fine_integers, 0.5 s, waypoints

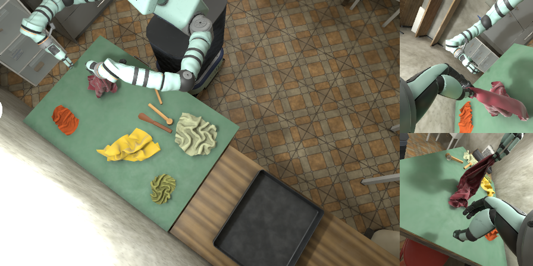R 637 -244 92, 0 0 -100, 18 98 0, 40, tips 13 13 105, 18 66 105, 3 66 105. L 623 -22 201, 13 -25 -96, -8 96 -26, 0, tips 10 -32 105, 18 -40 105, 4 -42 105. Base. Camera 797 667 1245, -20 -15 -97, -57 82 -1
63670,-24443,9247,2834,31283,8,4032,1266,1263,10454,1771,6553,10540,329,6557,10539,62268,-2186,20097,-1404,29983,-3869,0,1019,-3241,10474,1774,-3984,10475,408,-4227,10525,0,0,0

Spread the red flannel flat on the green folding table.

63681,-24435,9243,2835,31282,-18,4027,1255,1275,10455,1817,6573,10514,324,6638,10502,62106,3118,14384,-969,30677,-2139,0,1708,-6723,8516,1503,-1816,9221,420,-2986,9811,-1,2,1
